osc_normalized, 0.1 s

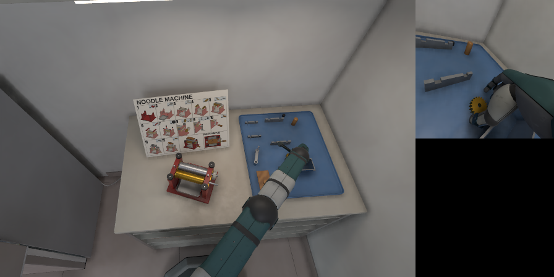R 290 -760 19, 21 0 -98, -1 -100 0, 40, tips 15 9 124, 15 85 125, 6 43 74. Base. Camera 102 -115 1012, 43 -30 -85, -57 -82 0

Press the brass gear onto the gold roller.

[-0.001, -0.002, -0.002, -0.004, 0.002, 0.002, 0.15, 0.000, 0.000, 0.000, 0.000, 0.000, 0.000, 0.000, 0.000, 0.000, 0.000, 0.000, 0.000]
